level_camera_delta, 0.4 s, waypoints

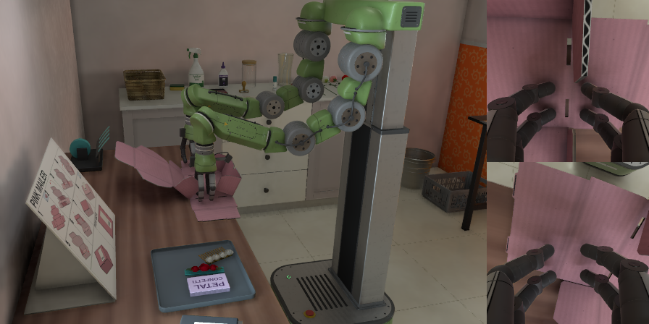R -186 645 1672, -4 100 -3, 54 -1 -84, 30, tips 19 -23 147, 18 23 146, -18 23 147, -18 -23 146. L -117 658 1401, -1 100 0, 23 0 -97, 30, tips 19 23 146, 18 -23 146, -18 -22 146, -18 24 147. Base. Camera 1475, 1 36 93, 100 -2 0

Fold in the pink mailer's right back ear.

R451505502499437494501t500500500i500500500m500499500r500500500 L507518499500501498501t500503501i500503501m500500500r500494500 B500500500
